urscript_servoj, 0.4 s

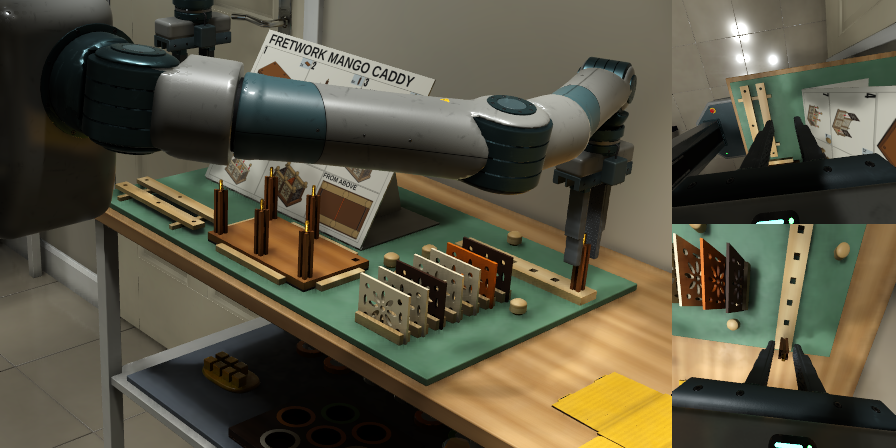R joints 82 44 -81 65 -97 91 -70, 729 -430 85, 0 0 -100, 100 0 0, 34. L joints 95 53 -89 120 95 -93 -23, 518 263 166, 0 0 -100, 100 -1 0, 38. Torso joints 668. Camera -596 -1293 747, 64 67 -38, 74 -67 5
servoj([1.4356, 0.7710, -1.4061, 1.1319, -1.6911, 1.5911, -1.2156]) # right
rq_move(187) # right
servoj([1.6612, 0.9216, -1.5584, 2.0957, 1.6567, -1.6167, -0.4020]) # left
rq_move(179) # left
set_torso([0.668])

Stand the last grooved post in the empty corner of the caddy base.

servoj([1.4311, 0.7690, -1.4069, 1.1272, -1.6920, 1.5866, -1.2183]) # right
rq_move(246) # right
